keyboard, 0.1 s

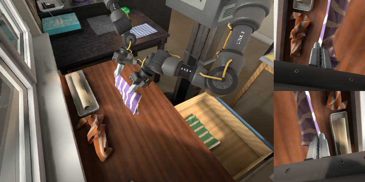R -118 623 673, -33 82 -47, -74 -54 -41, 2. L -37 624 538, -55 83 -12, 73 55 41, 2. Camera 1606, -1 76 65, 100 1 0

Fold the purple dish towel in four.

R> d1 s1 x2 L> x2
